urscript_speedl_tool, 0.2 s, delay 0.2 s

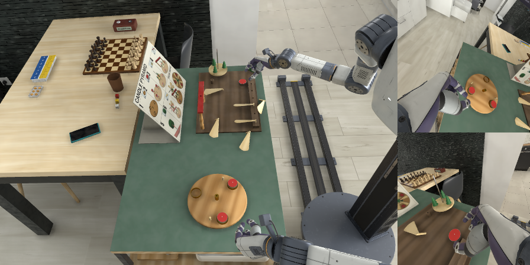R 167 1017 1220, -65 75 -12, -19 0 98, 34, tips 15 13 124, 15 81 125, 6 44 74, -10 40 66, -21 39 60. L 66 890 376, 0 57 82, 87 -41 28, 0, tips 15 -37 124, 16 -57 126, 6 -44 74, -10 -40 66, -22 -39 59. Base. Camera 1084, -7 77 64, 100 9 0

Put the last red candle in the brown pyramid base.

speedl(in_tool([-0.007, -0.002, 0.073, -0.10, -0.25, 0.14]), a=5) # right
rq_move(163) # right
set_thumb([0.000, 0.000, 0.000]) # right
set_index([0.000, 0.000, 0.000]) # right
set_middle([0.000, 0.000, 0.000]) # right
set_ring([0.000, 0.000, 0.000]) # right
set_little([0.000, 0.000, 0.000]) # right
speedl(in_tool([0.000, 0.000, 0.000, 0.00, 0.00, 0.00]), a=5) # left
rq_move(255) # left
set_thumb([0.000, 0.000, 0.000]) # left
set_index([0.000, 0.000, 0.000]) # left
set_middle([0.000, 0.000, 0.000]) # left
set_ring([0.000, 0.000, 0.000]) # left
set_little([0.000, 0.000, 0.000]) # left
set_base([0.000, 0.000, 0.00])
